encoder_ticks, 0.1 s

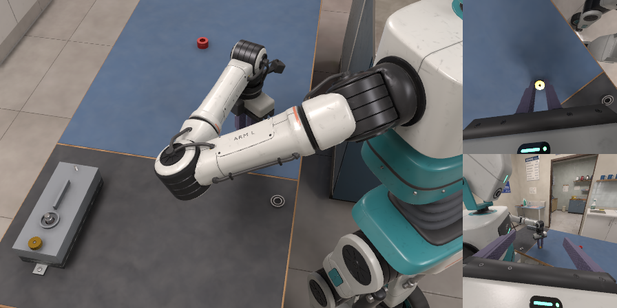R joints 22 47 37 130 -45 89 -5, 275 -197 428, 16 97 -19, 97 -19 -16, 128. L joints 36 60 -49 125 -115 97 -20, 350 271 15, 0 0 -100, -96 -27 0, 23. Torso joints 402. Base. Camera -312 654 883, 57 -29 -77, -46 -89 0
2294,2585,2472,3526,1536,3064,1990,128,2455,2729,1491,3468,740,3148,1818,23,402,0,0,2048

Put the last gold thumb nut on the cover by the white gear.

2294,2585,2472,3526,1536,3064,1990,128,2474,2733,1505,3479,766,3171,1828,0,402,0,0,2048
